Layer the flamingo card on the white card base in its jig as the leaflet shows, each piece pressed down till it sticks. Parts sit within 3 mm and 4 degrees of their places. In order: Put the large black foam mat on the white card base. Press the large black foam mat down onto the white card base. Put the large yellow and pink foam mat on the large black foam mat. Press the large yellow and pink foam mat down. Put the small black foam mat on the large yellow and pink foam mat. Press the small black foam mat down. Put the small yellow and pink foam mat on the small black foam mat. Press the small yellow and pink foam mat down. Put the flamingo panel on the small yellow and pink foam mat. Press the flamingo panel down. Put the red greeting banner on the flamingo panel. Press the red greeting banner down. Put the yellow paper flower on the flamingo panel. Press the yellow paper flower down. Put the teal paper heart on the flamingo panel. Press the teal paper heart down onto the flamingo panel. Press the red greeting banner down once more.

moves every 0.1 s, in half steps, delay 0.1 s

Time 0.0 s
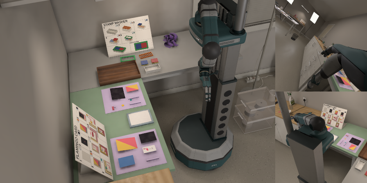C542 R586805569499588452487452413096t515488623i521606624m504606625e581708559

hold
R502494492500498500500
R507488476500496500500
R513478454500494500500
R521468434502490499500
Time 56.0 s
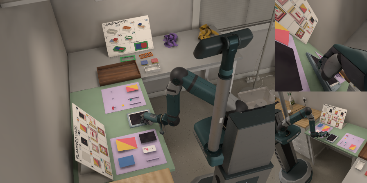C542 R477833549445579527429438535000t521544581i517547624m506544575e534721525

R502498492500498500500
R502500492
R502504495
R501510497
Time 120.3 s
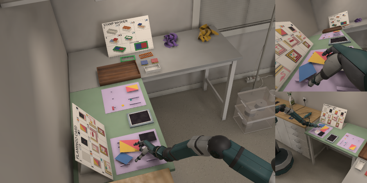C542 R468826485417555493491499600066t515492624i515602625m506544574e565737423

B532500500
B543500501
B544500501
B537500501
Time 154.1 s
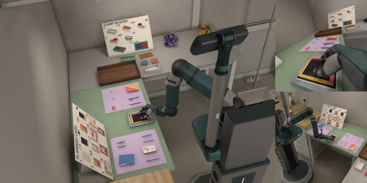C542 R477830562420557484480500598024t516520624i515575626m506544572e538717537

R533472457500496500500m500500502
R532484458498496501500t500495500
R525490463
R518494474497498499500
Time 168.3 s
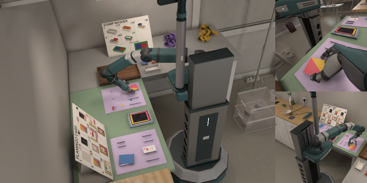C542 R457831637551570550549524416046t515505625i515588626m506544574e493751623

R502468499
R500468500
hold
R500496500
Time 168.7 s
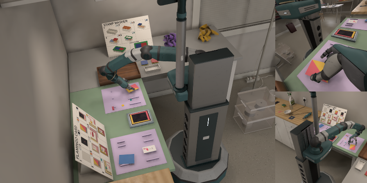C542 R457826637551570550549524416046t515505625i515588626m506544574e493746623

hold
hold
R501494502507508505500t500499500i500501500
R501486502518518513500
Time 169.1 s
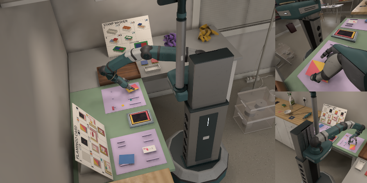C542 R457826637551570550549524416046t515505625i515588626m506544574e493746623

R501474502529530520500
R504466503535540526500
R503462505537548530500
R502462508537554530500
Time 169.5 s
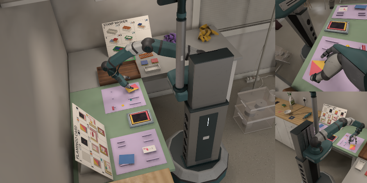C542 R458820637553566553522549416047t515504625i515589626m506544574e496732623

R502470508533558532500
R502480508532560533500
R502488508527560533500
R502494508523562533500
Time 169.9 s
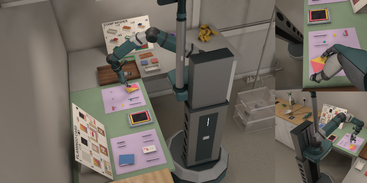C542 R458815638559567545475568431047t515504625i515589626m506544574e504714623

R503496510518562533500
R505496509517562534500
R507496508512564534500
R507496508509564534500
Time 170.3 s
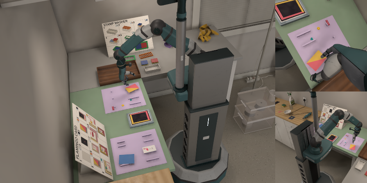C542 R459814639558577527433564462047t515504625i515589626m506544574e513702624

R505496509506564536500
R506496506502564538500
R508496507498562538500
R508498507496562539500
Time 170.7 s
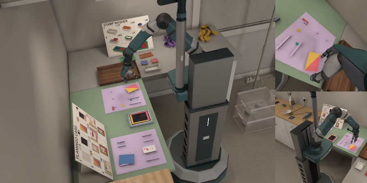C542 R459814639544590504410543503047t515504625i515589626m506544574e522693625

R508498507492562539500
R511498508488560541500
R513500507486558542500
R513504507483556544500
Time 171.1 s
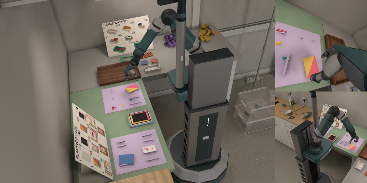C542 R460814640513598484411518542047t515504625i515589626m506544574e530687624

R510512506479554546500
R510518506476552547500
R510528506474550548500
R512536505472546549500
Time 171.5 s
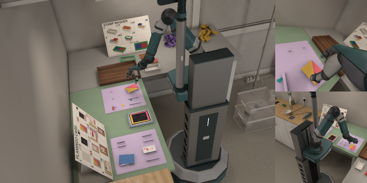C542 R461817641472592472431501573047t515504625i515589626m506544574e530687626

R509536504472538545500
R508532502474530539500
R505526502479522532500
R504518503485514522500
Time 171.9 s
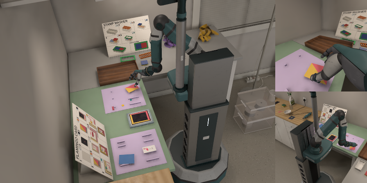C542 R462823641438572468453499588047t515504625i515589626m506544574e518698631

R504510503492508511500
hold
R500500500
hold
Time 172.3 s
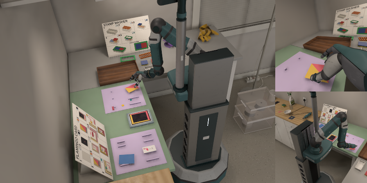C542 R462824641432565467457500590047t515504625i515589626m506544574e514704633

hold
hold
R500518500502498499500
R499534498504496495500
R497538499
